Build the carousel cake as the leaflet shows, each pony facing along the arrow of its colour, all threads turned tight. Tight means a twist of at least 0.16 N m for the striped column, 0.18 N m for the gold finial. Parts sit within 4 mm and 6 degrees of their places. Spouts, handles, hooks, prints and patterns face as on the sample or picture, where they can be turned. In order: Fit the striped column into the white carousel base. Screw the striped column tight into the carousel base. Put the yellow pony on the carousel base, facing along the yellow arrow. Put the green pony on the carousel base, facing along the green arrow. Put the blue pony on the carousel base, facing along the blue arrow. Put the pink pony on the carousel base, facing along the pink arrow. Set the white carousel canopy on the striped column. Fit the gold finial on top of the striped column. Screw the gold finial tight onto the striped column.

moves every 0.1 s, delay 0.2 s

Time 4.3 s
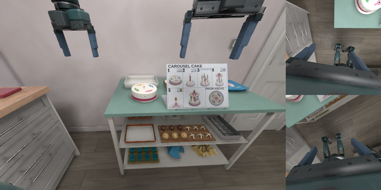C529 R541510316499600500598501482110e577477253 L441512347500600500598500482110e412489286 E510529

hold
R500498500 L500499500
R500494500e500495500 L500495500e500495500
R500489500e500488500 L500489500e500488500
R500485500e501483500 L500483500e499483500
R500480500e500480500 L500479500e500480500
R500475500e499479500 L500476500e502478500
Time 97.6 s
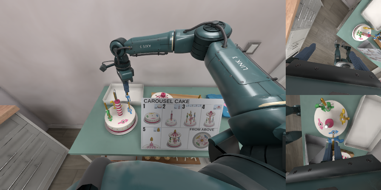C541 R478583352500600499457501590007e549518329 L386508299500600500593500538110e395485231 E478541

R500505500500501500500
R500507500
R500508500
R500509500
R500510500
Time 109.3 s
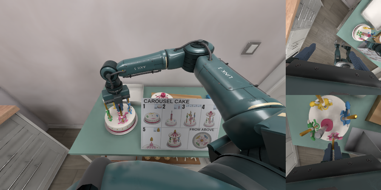C541 R471597331500600499592500539007e544529332 L386508298500600500593500538110e395485231 E478541

hold
R500501500
R500502501
R500502501
hold
hold
R500502500500500500513
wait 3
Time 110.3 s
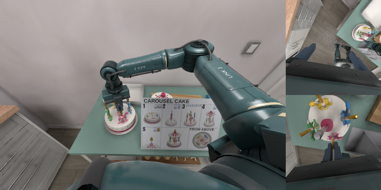C541 R471598331500600499592500539013e544529332 L386508299500600500593500538110e395485231 E478541

R500498500
R500495500
R500488500
R501479501
R505473504500503500527
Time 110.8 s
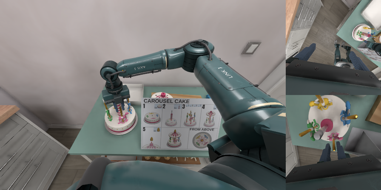C541 R471596331500600499592500539020e545528331 L386508299500600500593500538110e395485231 E478541

R512472509500507500500
R522476517500512500500
R533483526500518500500
R541488532500522500500
R544492535500523499500e536495495
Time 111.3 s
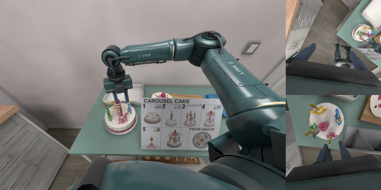C541 R478583337500600499597501526044e555523331 L386508299500600500593500538110e395485231 E478541

R545496536500524499500
R544500535501525500500
R544508534501526500500
R541517532500525500500
R539525532500525499500
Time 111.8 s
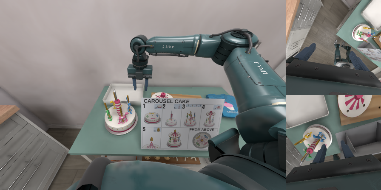C541 R502581356500600500598500480047e573524327 L386508299500600500593500538110e395485231 E478541

R538531531500525499500
R538534530500525500500
R538534530500525500500e510513498
R535532529501523500500e506511499
R531528525501521500500
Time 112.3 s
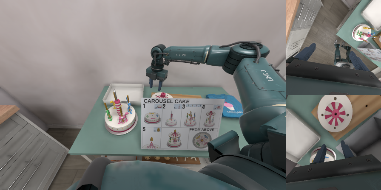C541 R524596373500600499578499437047e582532326 L386508299500600500593500538110e395485231 E478541

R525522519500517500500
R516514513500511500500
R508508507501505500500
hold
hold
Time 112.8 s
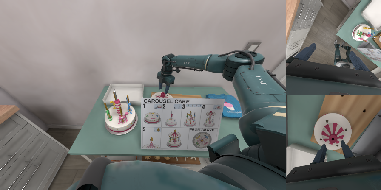C541 R538608383500600499555499416047e583537326 L386508298500600500593500538110e395485231 E478541

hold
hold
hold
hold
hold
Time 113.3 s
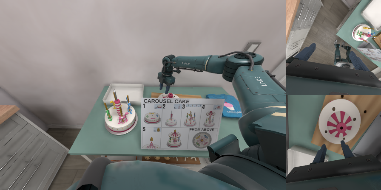C541 R538609384500600500554500416047e583537326 L386508299500600500593500538110e395485231 E478541

R504500500500501500500
R509500499500502500500
R516499498500504500500
R522499497500505500500
R525499496500505500500
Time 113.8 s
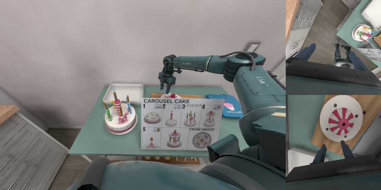C541 R541609383500600500552500415047e586537325 L386508299500600500593500538110e395485231 E478541

R523500496499505500500
R517500497499504500500
R511500498
R506500499500501500500
hold
